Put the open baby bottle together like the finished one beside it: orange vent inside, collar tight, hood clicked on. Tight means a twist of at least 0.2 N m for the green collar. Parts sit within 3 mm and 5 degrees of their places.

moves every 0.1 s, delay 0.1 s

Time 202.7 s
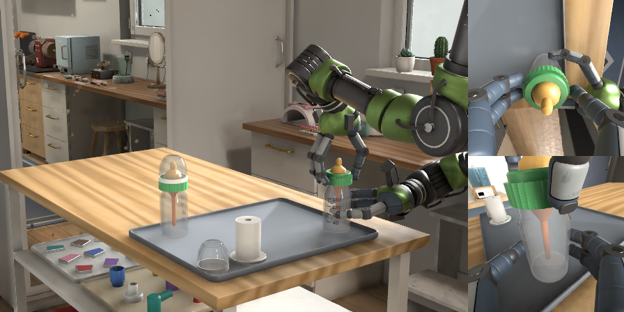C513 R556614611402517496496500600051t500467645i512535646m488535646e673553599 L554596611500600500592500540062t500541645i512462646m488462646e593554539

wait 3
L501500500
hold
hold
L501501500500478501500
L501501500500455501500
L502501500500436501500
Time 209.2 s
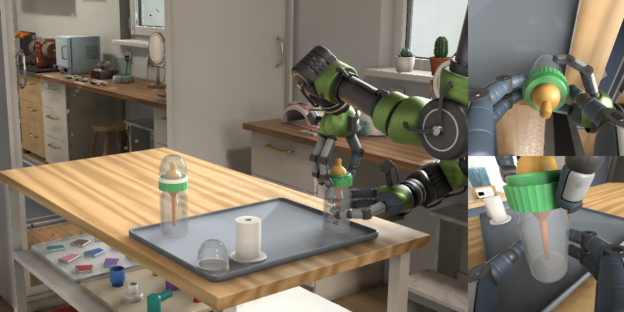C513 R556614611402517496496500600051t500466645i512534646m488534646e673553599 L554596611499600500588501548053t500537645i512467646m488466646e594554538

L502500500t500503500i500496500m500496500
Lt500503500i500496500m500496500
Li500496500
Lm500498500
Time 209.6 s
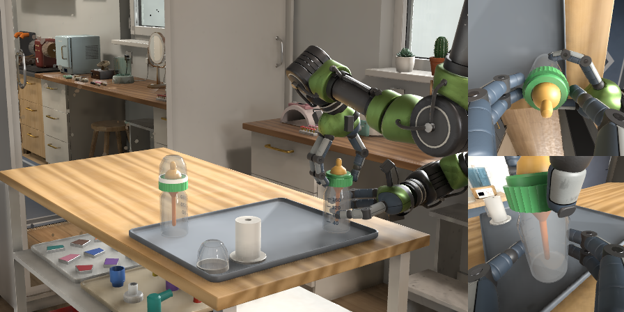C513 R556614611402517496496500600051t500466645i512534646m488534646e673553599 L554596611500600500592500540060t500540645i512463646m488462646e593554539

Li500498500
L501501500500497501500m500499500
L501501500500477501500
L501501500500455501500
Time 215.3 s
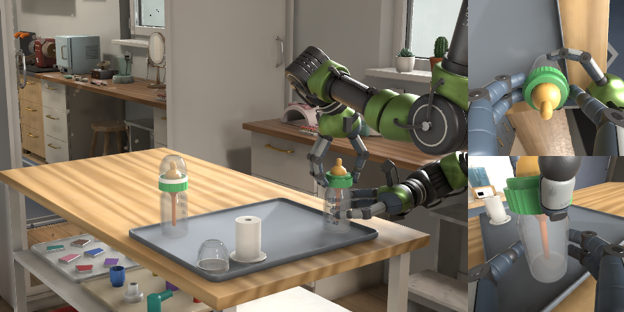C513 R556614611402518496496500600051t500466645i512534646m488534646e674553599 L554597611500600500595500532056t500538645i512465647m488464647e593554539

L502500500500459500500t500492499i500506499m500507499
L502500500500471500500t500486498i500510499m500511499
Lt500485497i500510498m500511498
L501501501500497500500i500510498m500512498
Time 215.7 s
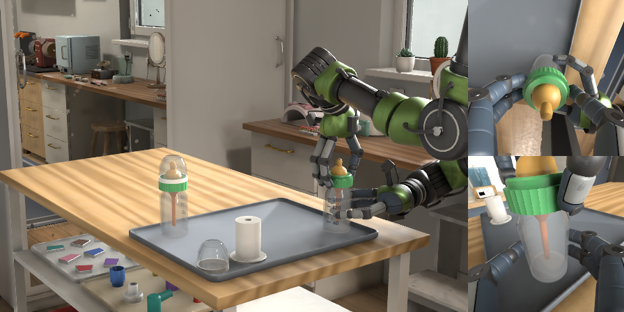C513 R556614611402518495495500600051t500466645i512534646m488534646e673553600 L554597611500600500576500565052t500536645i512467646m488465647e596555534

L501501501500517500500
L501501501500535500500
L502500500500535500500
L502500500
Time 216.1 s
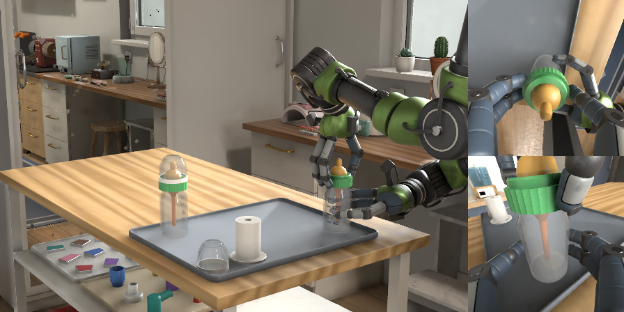C513 R556614611402518495495500600051t500466645i512534646m488534646e673553599 L554597611500600500587501550052t500536645i512467646m488466647e594554538

hold
hold
hold
hold
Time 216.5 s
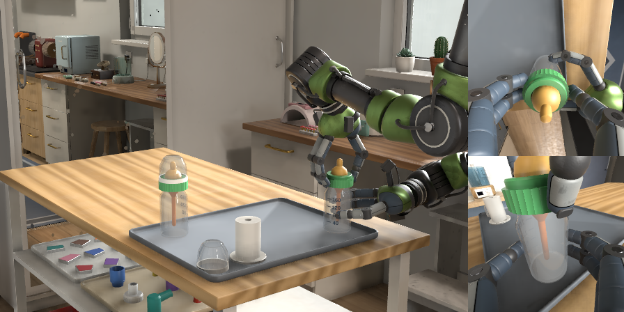C513 R556614611402518497497500600051t500465646i512533645m488533645e674553599 L554597611500600500592500538051t500536645i512468646m488466647e593554539

L501501500499504500500t500489498i500506499m500509498
L501501500499505500500t500496500i500502500m500503500
Lt500501500i500499500m500499500
L502500499
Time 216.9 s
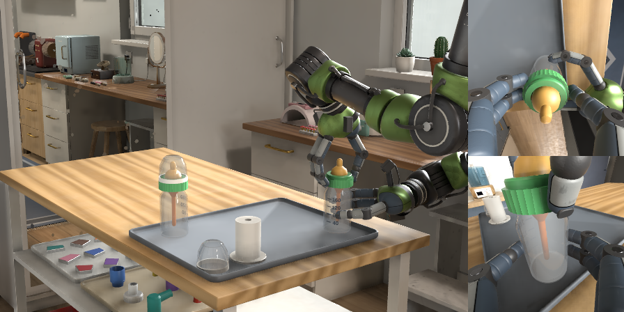C513 R556614611402518497496500600051t500465646i512533645m488533645e674553599 L554597611500600499593500536054t500537645i512467646m488465647e593554540

L501496499500501500500t500501500i500498500m500498500
L502490500500497501500t500502500i500497500m500497500
L502478500501492501500t500507500i500491500m500493500
L501467500501488502500t500507500
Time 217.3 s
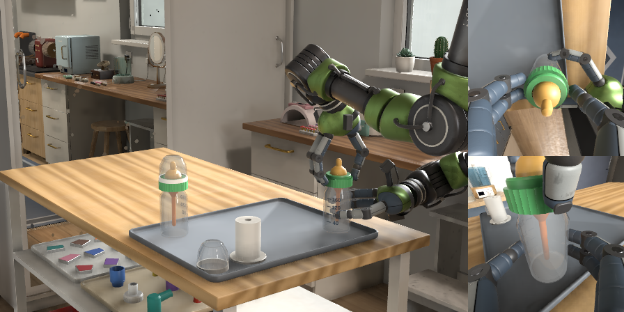C513 R556614611402518495495500600051t500466645i512533646m488533646e673553599 L554594611500600500593500538061t500540645i512463646m488462647e593554539

L497459496501483502500t500503500
L492457491501480503500
L482464481501478503500
L472474471501477503500
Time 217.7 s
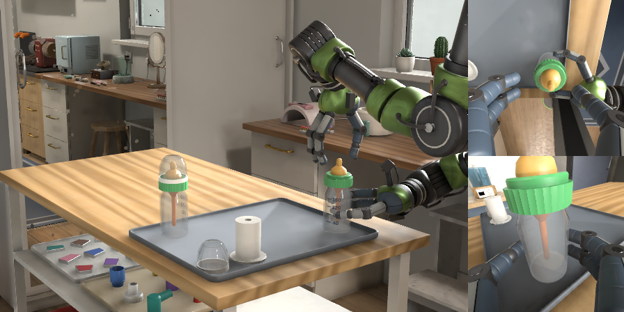C513 R556614611402518495495500600051t500466645i512533646m488533646e673553600 L552582609497600501585502552069t500544645i512458646m488458647e593554538

L461485461501477503500
L454493454501477503500
L450497451501477503500
L449499449501476503500
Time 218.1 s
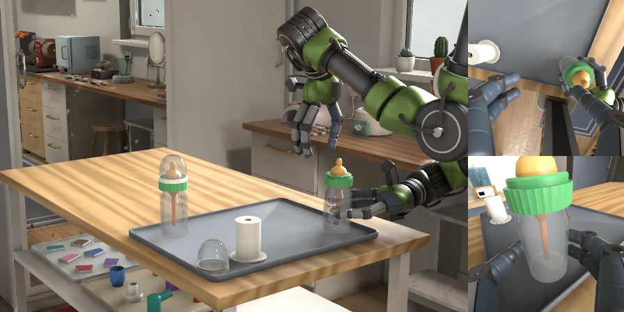C513 R556614611402518495495500600051t500466645i512533646m488533646e673553600 L538577595494600502567503574069t500544645i512458646m488458647e594555533

L449500449501476503500
L448501448501476504500
L448500448501477504500
L448501448501477504500
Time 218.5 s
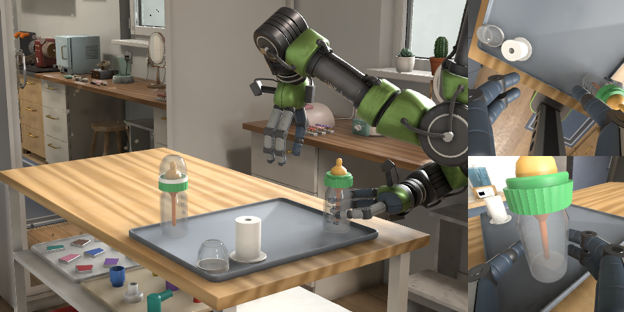C513 R556614611402518495495500600051t500466645i512533646m488533646e673553600 L521577579491600502546503589069t500544645i512458646m488458647e593555529

L449502450501477504500
L451505452501477504500
L459515459500477503500
L468527467500477503500
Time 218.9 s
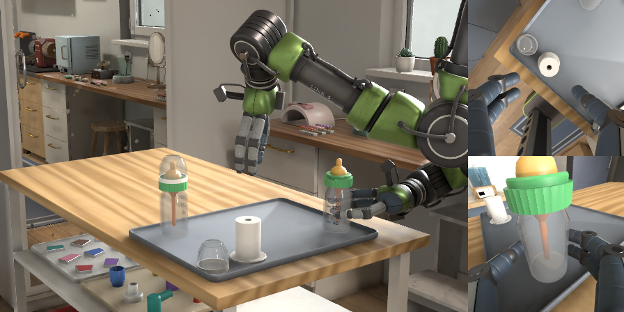C513 R556614611402518495495500600051t500466645i512533646m488533646e673553600 L505578564488599501522502597069t500544645i512458646m488458647e589555527

L479543479500477503500
L489556488501477504500
L496562495501478504500
L500560498501480503500
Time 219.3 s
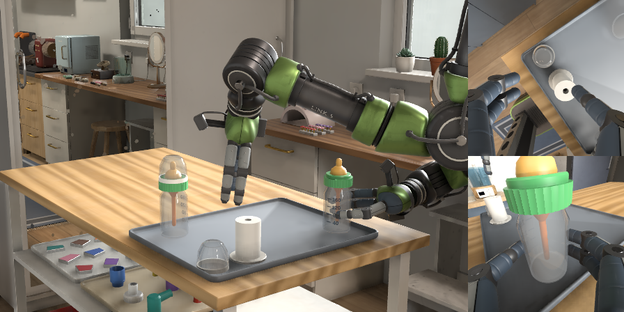C513 R556614611402518495495500600051t500466645i512533646m488533646e673553600 L499593558485599498497502600069t500544645i512458646m488458647e594555525

Rt500533488m500476495 L502549501501485503500
L503535501500490502500
L503520501500494502500
L503510501
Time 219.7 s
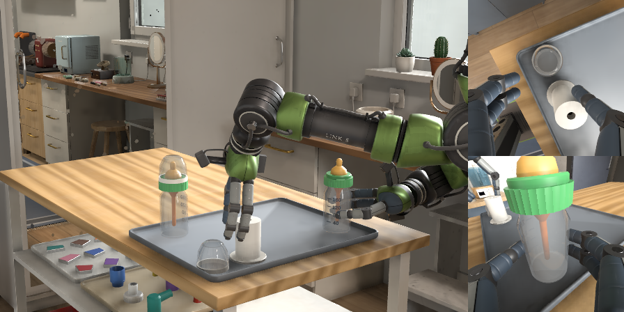C513 R556614611402518495495500600051t500466645i512534646m488534646e673553600 L499606558484599497484501599069t500544645i512458646m488458647e599556524

hold
hold
hold
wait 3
L502500502
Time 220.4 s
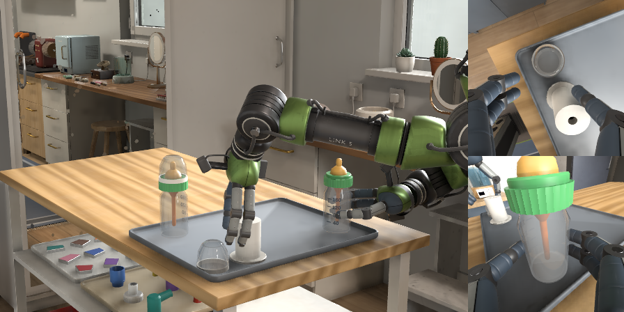C513 R556614611402518495495500600051t500467645i512534646m488534646e673553600 L499607558483598496482501598069t500544645i512458646m488458647e600556524

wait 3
L498506500
L493512500
L486521498
L482527497
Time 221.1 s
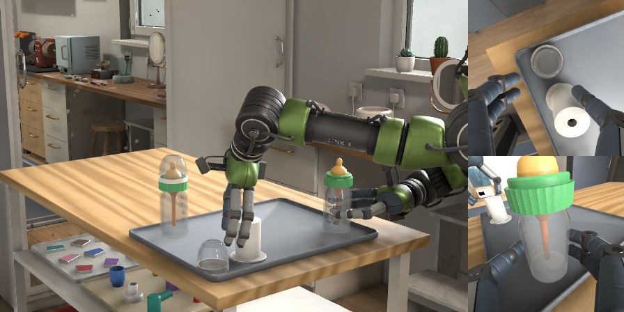C513 R556614611402518495495500600051t500467645i512534646m488534646e673553600 L497609558483598496483501598069t500544645i512458646m488458647e598556524

L482527497
L485523498501500500500t500496500i500505500m500504500
L491515499t500488500i500512500m500512500
L495509499t500488500i500512500m500512500
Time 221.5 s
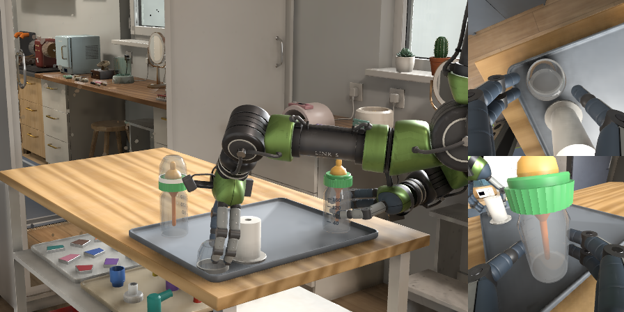C513 R556614611402518495495500600051t500467645i512534646m488534646e673553600 L491617557483599497482500598065t500542645i512460646m488459647e593555525

L499504500t500496500i500503500m500503500
Lt500486497i500511498m500511498
Rm500474494 L502496501t500472491i500522495m500521495
L502489501499501500500t500464485i500529491m500528491
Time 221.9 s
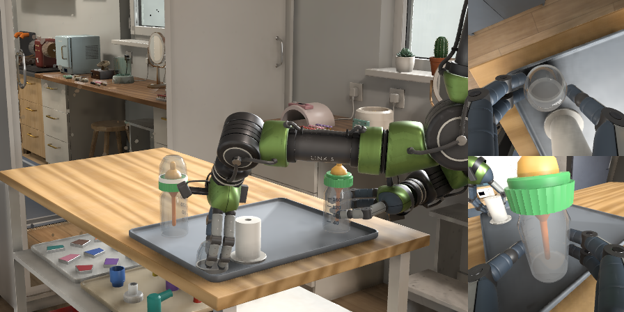C513 R556614611402518495495500600051t500467645i512534646m488534646e673553600 L490618557483599497482500598048t500533645i512467646m488468647e592555525

L502476501500502500500i500529491
L502463501500504500500t500465485i500531490m500530490
L503451501500505500500t500466486i500532490
L504444502500506500500
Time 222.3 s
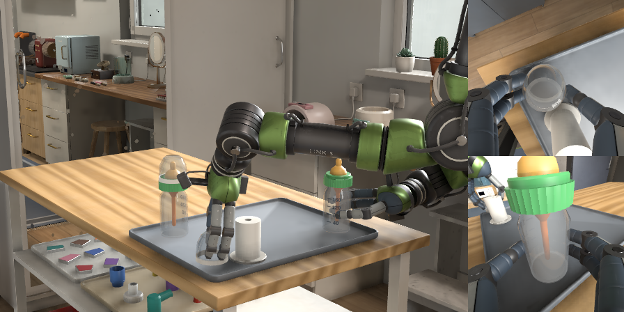C513 R556614611402518495495500600051t500467645i512534646m488534646e673553600 L490610557483599498485500599046t500531644i512467646m488468646e592555525

L510444508499506500500
L519449515499506500500
L531460525499506500500
L542469534500506499500
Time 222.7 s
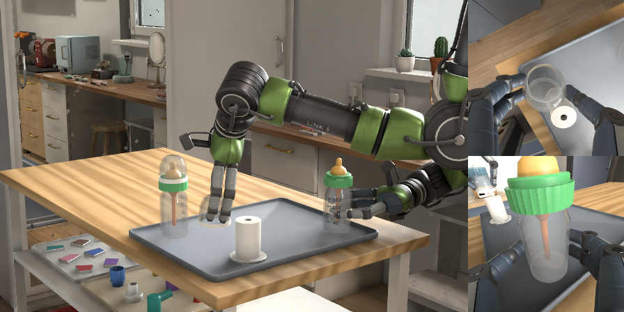C513 R556614611402518495495500600051t500467645i512534646m488534646e673553600 L492595559483598498490500600046t500531644i512467646m488468646e591555526

L550477541500506499500
L554481545500506499500
L556483546500506500500
L557484547500506500500
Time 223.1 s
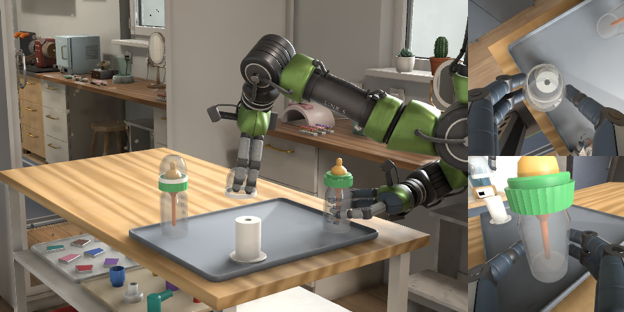C513 R556614611402518495495500600051t500467645i512534646m488534646e673553600 L508585572483599499498500600046t500531644i512467646m488468646e599556525

L557484547500506500500
L557484547500506499500
L558485547500506499500
L558487547500506499500
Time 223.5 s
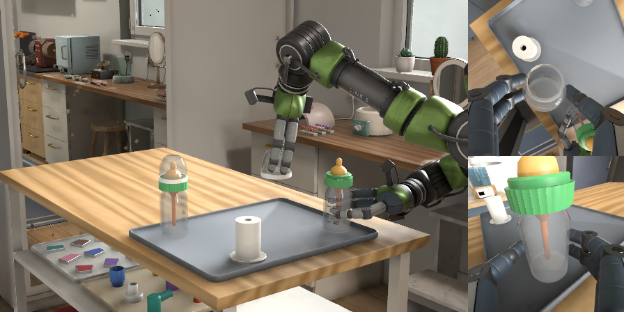C513 R556614611402518495495500600051t500467645i512534646m488534646e673553600 L525580586483598500504501600046t500531644i512467646m488468646e604556523

L558491548500507500500
L557495547500507500500
L554500544501506500500
L549503540501505499500
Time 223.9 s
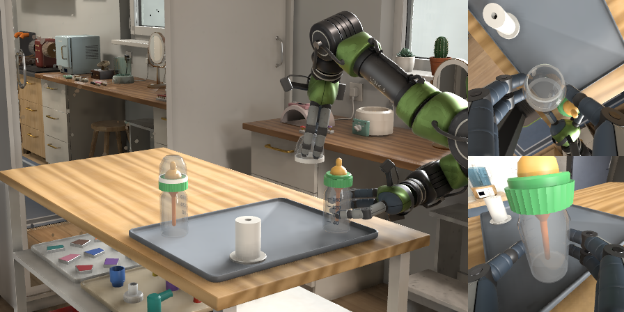C513 R556614611402518495495500600051t500467645i512534646m488534646e673553600 L540577599482598501510501599046t500531644i512467646m488468646e604556524

L538504531
L527503522500503499500
L516502513
L509502506
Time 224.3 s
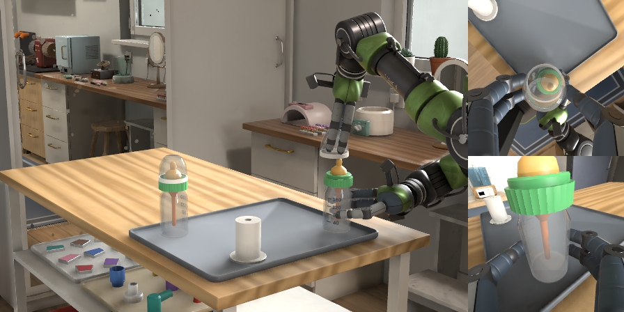C513 R556614611402518495495500600051t500467645i512534646m488534646e673553600 L554578610483599503515500599046t500531644i512467646m488468646e604556525

hold
hold
hold
hold
hold
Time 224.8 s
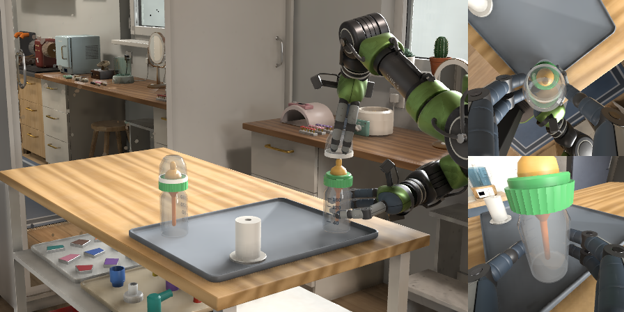C513 R556614611402518495495500600051t500467645i512534646m488534646e673553600 L555578611483599503516500599046t500531644i512467646m488468646e604556525

hold
L501501500
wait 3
L503507501499500501500
L503513502498500501500
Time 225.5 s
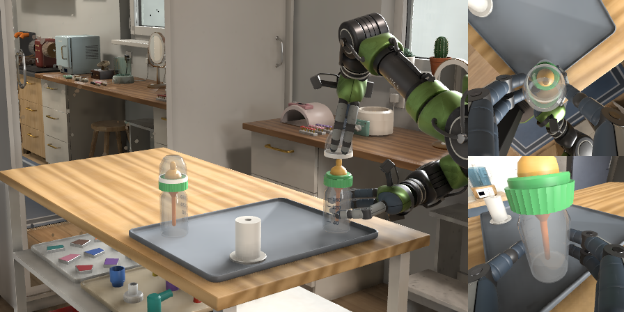C513 R556614611402518495495500600051t500467645i512534646m488534646e673553600 L555578611483599503516500599046t500531644i512467646m488468646e604556525

L503524503
L503531503498500501500
L502531501
L502526501
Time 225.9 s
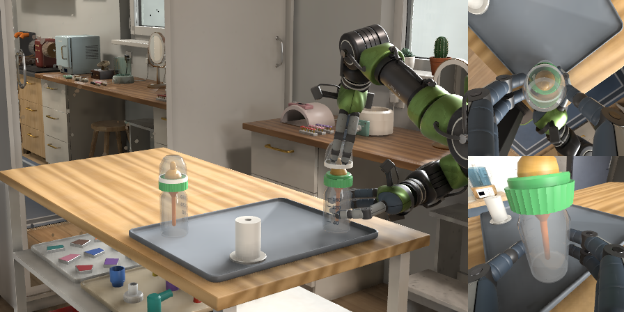C513 R556614611402518495495500600051t500467645i512534646m488534646e673553600 L555586611482598501516502599046t500531644i512467646m488468646e604556524

L502521500
L502518500
L502517500
L502520500t500465486i500531491m500529491
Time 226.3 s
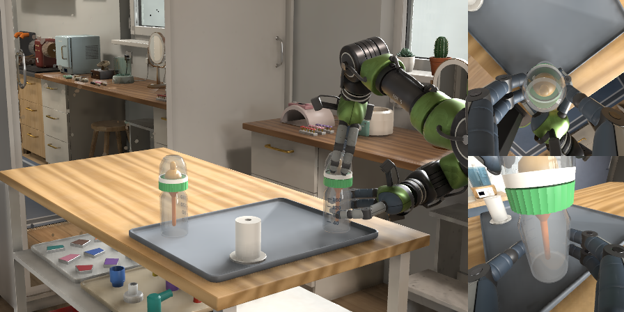C513 R556614611402518495495500600051t500467645i512535646m488535646e673553600 L555589612481598501516502599045t500530644i512467646m488468646e605556523

L502519500
L502516500
L502510499
L502504499
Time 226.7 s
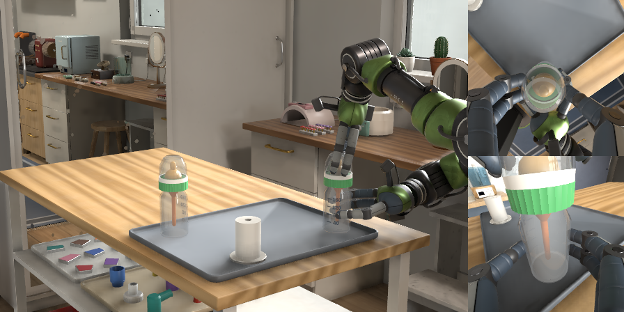C513 R556614611402518495495500600051t500467645i512535646m488535646e673553600 L555590612481598501515502599046t500530643i512466646m488467646e605556523

L502500499
L502498500
L502498500
hold
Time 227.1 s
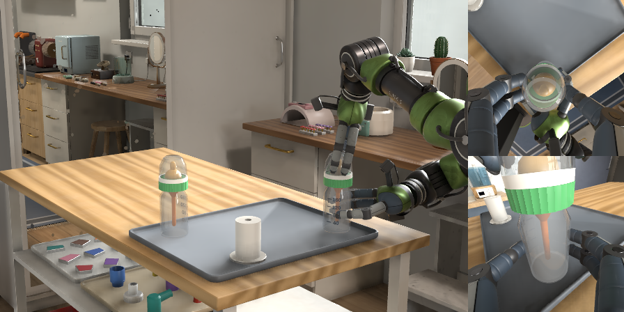C513 R556614611402518495495500600051t500467645i512535646m488535646e673553600 L555589612482598501516502599046t500530644i512467646m488467646e605556523

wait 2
Rt500516496i500486498m500486498 L502500500t500482495i500516497m500516497
Rt500499500i500499500m500499500 Lt500499500i500500501m500501500
Rt500499500i500501500m500501500 L502501500t500501500i500499500m500499500
R502500501t500498500i500503500m500503500 L502500500t500502500i500498500m500498500
R506499501t500498500i500504500m500504500 L502497500500499500500t500503500i500497500m500497500
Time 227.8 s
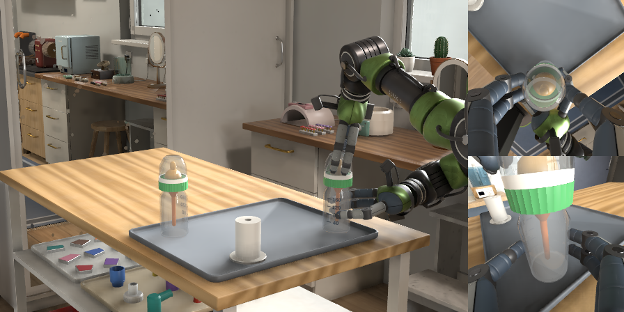C513 R556614611402518495495500600055t500464645i512537646m488536646e673553600 L555589611482598501516502599050t500532644i512465647m488466647e605556523

R512497501t500492500i500508500m500508500 L503491501500498500500i500497500m500497500
R523493501t500482500i500513500m500513500 L504480501500495500500t500502500
R533488502t500486500i500510500 L506469501499493500500t500502500i500500499
R545484503t500492500 L508458501499491500500t500503501
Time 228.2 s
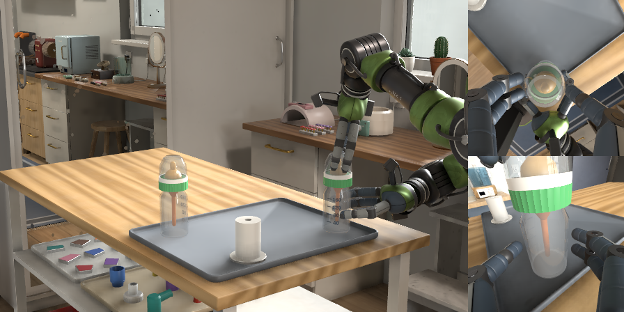C513 R560613611402518495495500600077t500452645i512547647m488546647e680554597 L555585611482598500513502599055t500535644i512462647m488463647e604556524

R552482504 L508450501499490500500t500503501
R553482503i500501500 L508449501500489500500i500499501
R548484503 L507454501500490500500t500502501i500499501
R538488502 L506464500500492500500
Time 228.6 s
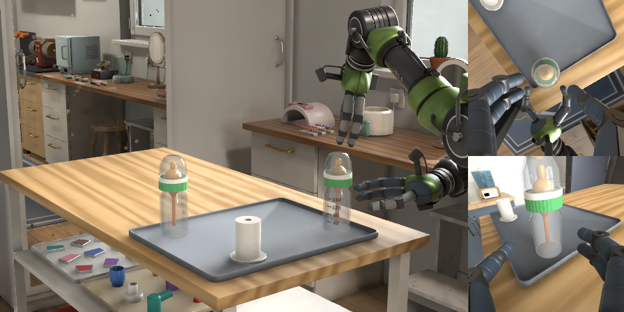C513 R575607612402518495495500600085t500448645i512550647m488550646e694556588 L558570611482598498502502600058t500538645i512462647m488463647e602556530

R527492502 L504475500499494500500t500501500
R516495502 L503486501
L502494501
Lm500499500
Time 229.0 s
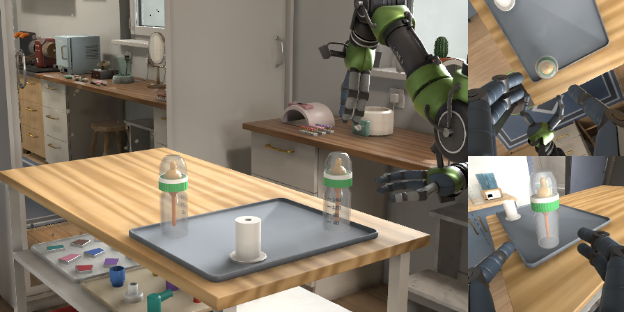C513 R582604612402518495495500600085t500448645i512550647m488550646e698556584 L558562611482598497496502600060t500539645i512462647m488463647e601555533

hold
hold
hold
hold
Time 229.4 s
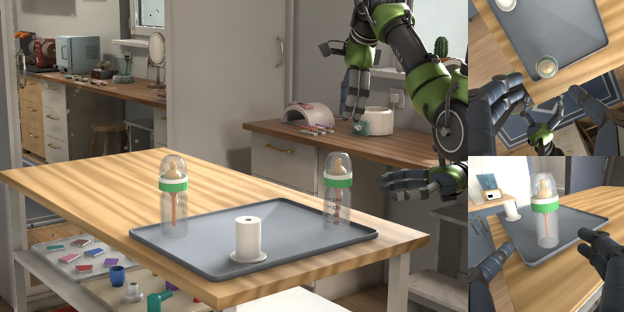C513 R583604612402517495495500600085t500448645i512550647m488550646e698556584 L558562611482598497496503600060t500539645i512462647m488462647e601555534

hold
hold
hold
hold
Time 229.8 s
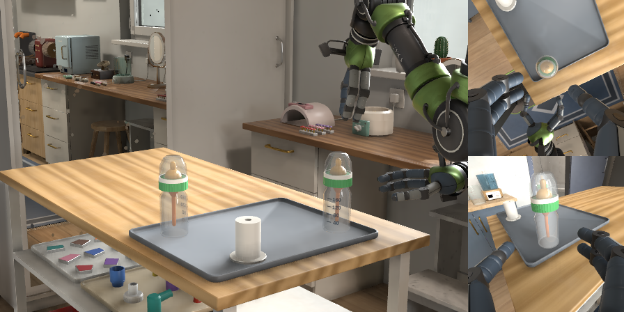C513 R583604612402517495495500600085t500448645i512550647m488550646e698556584 L558562611482598497496503600060t500539645i512462647m488462647e601555534

hold
hold
hold
hold
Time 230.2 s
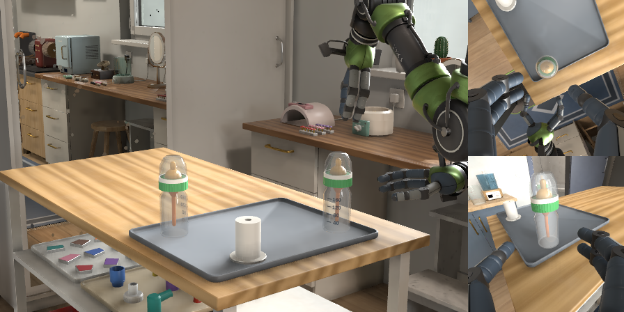C513 R583604612402517495495500600085t500448645i512550647m488550646e698556584 L558562611482598497496503600060t500539645i512462647m488462647e601555534

done
